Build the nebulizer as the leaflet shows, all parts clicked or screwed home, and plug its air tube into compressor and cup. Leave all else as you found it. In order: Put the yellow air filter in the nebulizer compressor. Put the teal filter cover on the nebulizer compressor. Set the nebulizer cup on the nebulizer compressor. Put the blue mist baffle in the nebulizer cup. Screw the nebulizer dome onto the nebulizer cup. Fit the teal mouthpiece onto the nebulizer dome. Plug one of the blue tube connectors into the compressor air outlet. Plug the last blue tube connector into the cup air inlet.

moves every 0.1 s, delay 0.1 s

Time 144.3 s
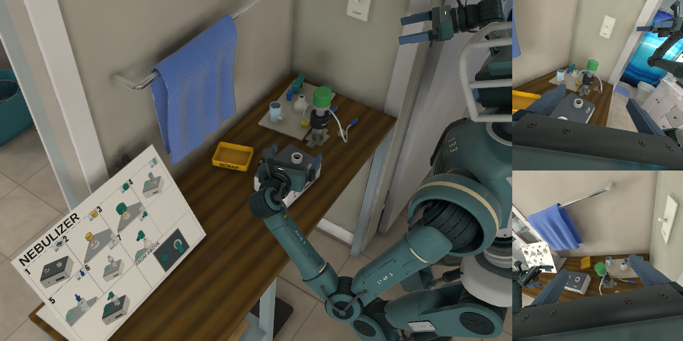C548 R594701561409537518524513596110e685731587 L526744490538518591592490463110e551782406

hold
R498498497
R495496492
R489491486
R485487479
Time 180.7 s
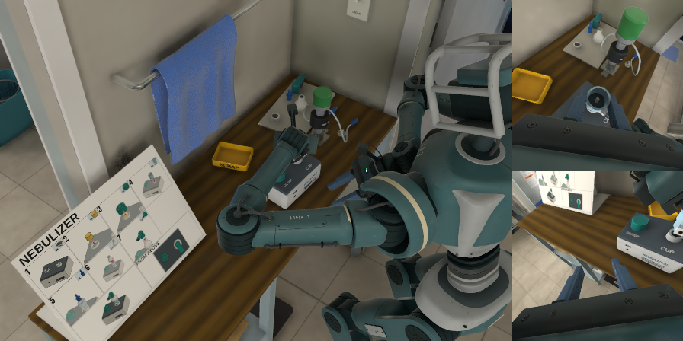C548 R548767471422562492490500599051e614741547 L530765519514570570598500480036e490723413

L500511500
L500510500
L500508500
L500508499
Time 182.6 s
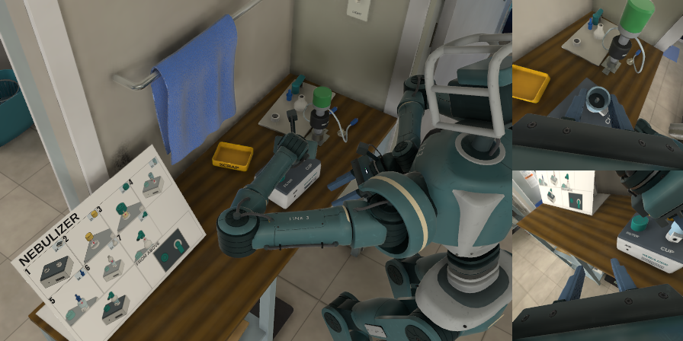C548 R548767471422562492490500599044e614741547 L530769519514570570598500480044e490725413

hold
hold
hold
L500499500
L499495496
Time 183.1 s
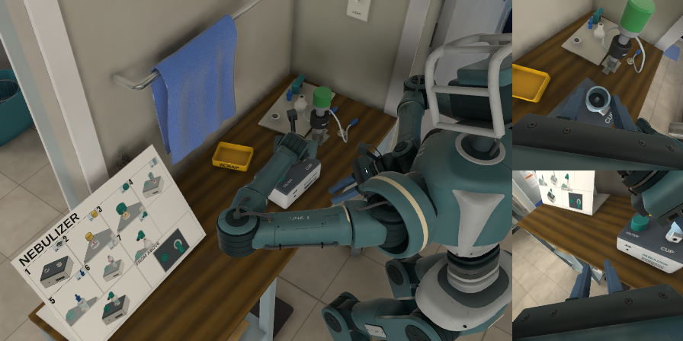C548 R548767471422562492490500599024e614741547 L530769519514570570598500480048e490725413

R500499501 L498490490
R497495506500501500500 L494484482
R494490514500503500500 L489480475
R489483525500504500500 L480483471
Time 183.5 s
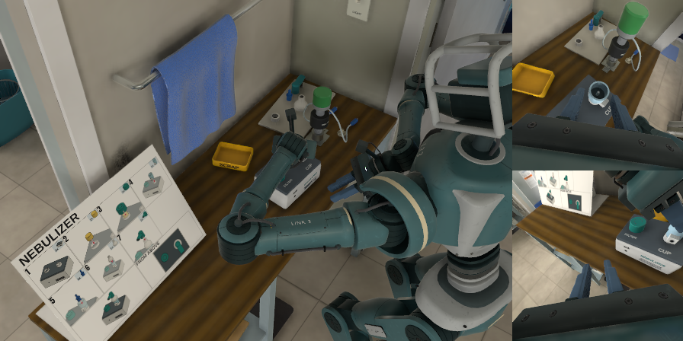C548 R547766472422562492490500600024e614740547 L529765514514570570598500480048e490723407

R485477533500505500500 L473487469
R483473539500506500500e514479513 L470491471
R483473542500507500500e516479514 L472493474
R484477546500507501500e518484512 L478495481
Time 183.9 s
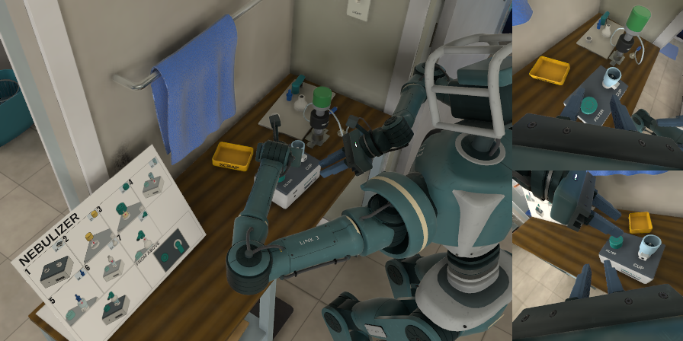C548 R540756488422562499499500600024e619734552 L516759500514570570598500480048e495722390

R485482548500507501500 L486497488
R487488550500506500500 L494499494
R489492551501506500500
R491497552501507500500 L500500500
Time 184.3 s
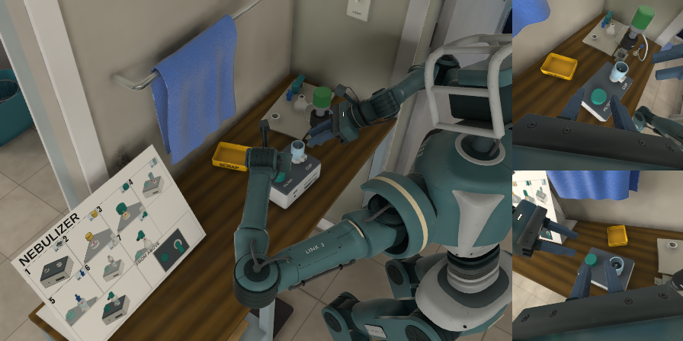C548 R534749509422562507509500600024e628729558 L511757495514571570598500480048e499722382

R492500552500507500500e519500507
R492502553500507500500e517499506
R492502553500507501500e515498505
R492502553500506501500e513500504
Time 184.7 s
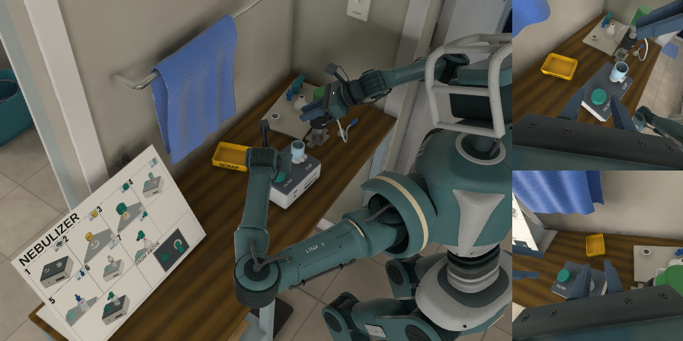C548 R530749532423562516520499598024e636728561 L511758495514571569598500480048e499722382

R493501553500506500500
R493501552500507500500
R492502552500507500500
R492502553500507500500
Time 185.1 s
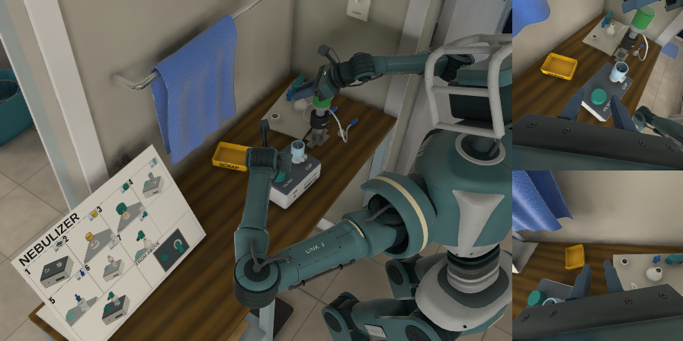C548 R526750556425562523529500596024e639728562 L511757495514571569598500480048e499722382

R493502553500507500500
R493501552501506500500
R493501553501506501500
R492501552500507501500
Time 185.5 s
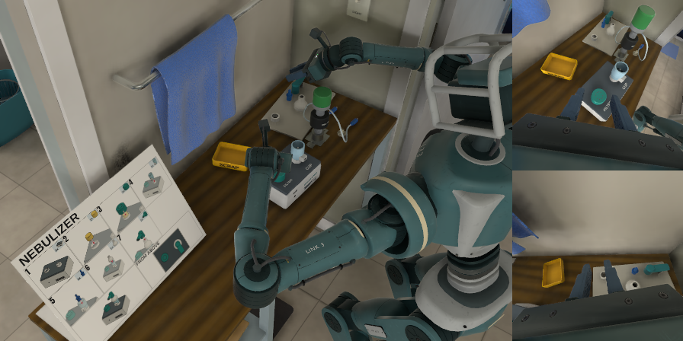C548 R523751579428562530538499593024e637728561 L511757495514571569598500480048e499722382

R494505551500507500500
R499515545501508500500
R505527537500509500500
R511536522500508500500
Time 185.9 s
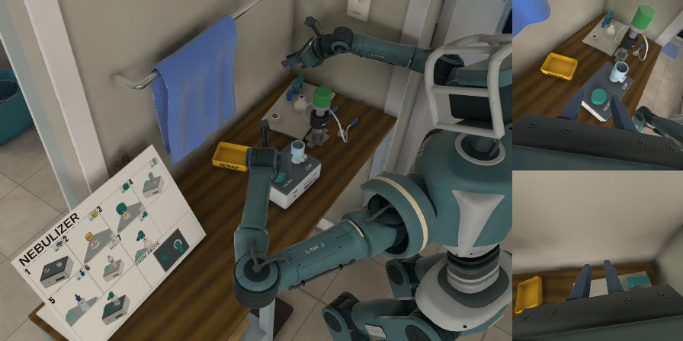C548 R521756600431562538548499588024e631729559 L511757495514571569598500480048e499722382

R515540508501506500500
R514533500501504500500e514513503
R510522499500503500500
R504510499
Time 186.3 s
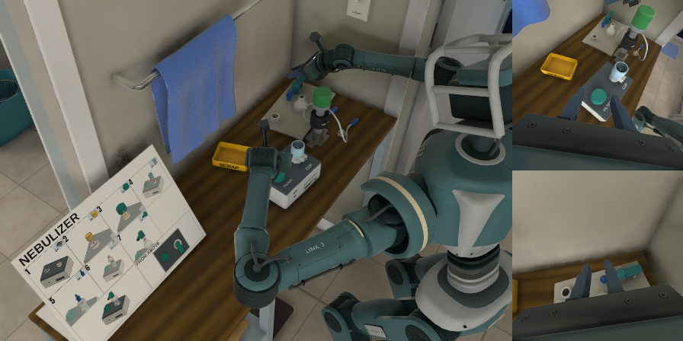C548 R527771604435562544555499584024e635735560 L511757495514571569598500480048e499722382

R501504499500501500500
hold
hold
R501506499500500500494
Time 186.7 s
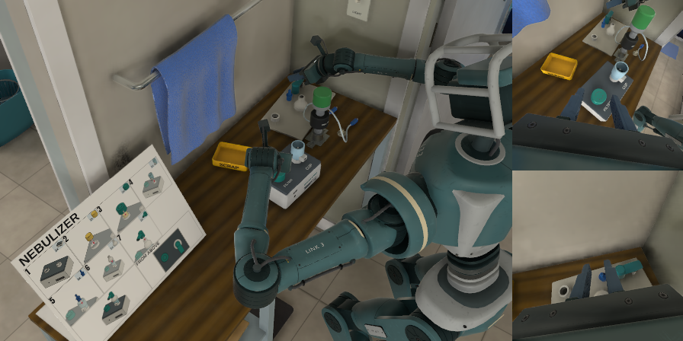C548 R528772603435562545556499583024e636737560 L511757495514571569598500480048e499722382

R503513499
R505522498
R504527498
R499526501
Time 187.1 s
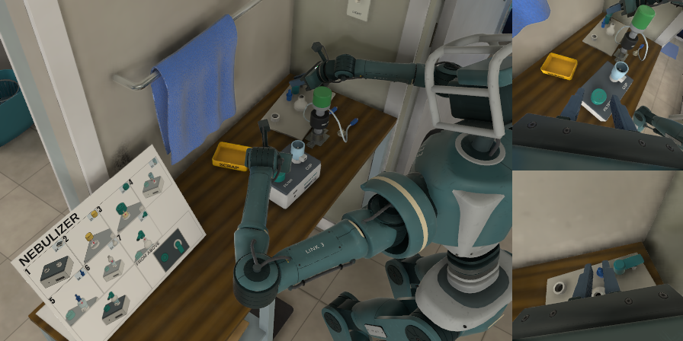C548 R529778603435562545556499583018e637739559 L511757495514571569598500480048e499722382

R494522505
R490516506
R491510506
R495505504
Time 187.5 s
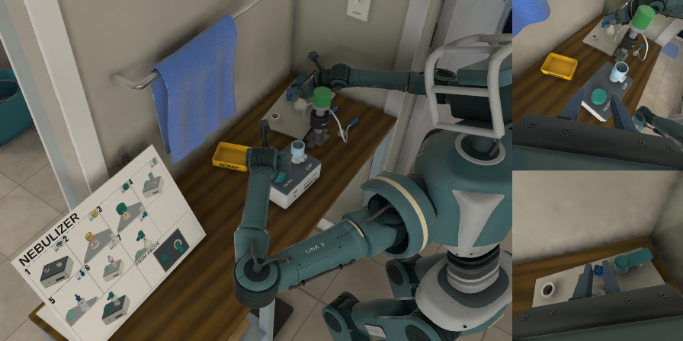C548 R526788604435562545556499583018e634744557 L511757495514571569598500480048e499722382

hold
hold
hold
R500500500500500500489
hold
